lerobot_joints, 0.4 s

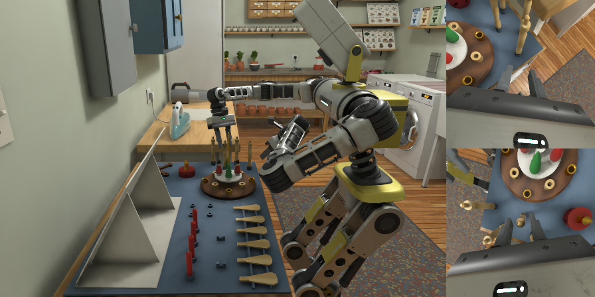R joints 77 51 -76 94 -78 90 -78, 441 -204 123, -17 30 -94, 87 50 0, 35. L joints 57 1 -91 124 -158 91 64, 274 -148 97, 45 -49 -74, -74 -67 0, 33. Torso joints 368. Base. Camera 461 1005 562, -1 -94 -35, -100 1 0
{"right_j1.pos": 76.7, "right_j2.pos": 51.0, "right_j3.pos": -75.8, "right_j4.pos": 93.7, "right_j5.pos": -78.3, "right_j6.pos": 90.3, "right_j7.pos": -77.8, "right_grip.pos": 31, "left_j1.pos": 56.5, "left_j2.pos": 1.0, "left_j3.pos": -90.6, "left_j4.pos": 124.0, "left_j5.pos": -158.4, "left_j6.pos": 90.5, "left_j7.pos": 64.3, "left_grip.pos": 30, "t1.pos": 368.3, "forward.pos": 0.0, "left.pos": 0.0, "turn_left.pos": 0.0}

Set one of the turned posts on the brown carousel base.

{"right_j1.pos": 73.9, "right_j2.pos": 50.8, "right_j3.pos": -76.8, "right_j4.pos": 93.2, "right_j5.pos": -80.3, "right_j6.pos": 87.4, "right_j7.pos": -79.1, "right_grip.pos": 31, "left_j1.pos": 56.5, "left_j2.pos": 1.0, "left_j3.pos": -90.6, "left_j4.pos": 124.0, "left_j5.pos": -158.4, "left_j6.pos": 90.5, "left_j7.pos": 64.3, "left_grip.pos": 30, "t1.pos": 368.4, "forward.pos": 0.0, "left.pos": 0.0, "turn_left.pos": 0.0}
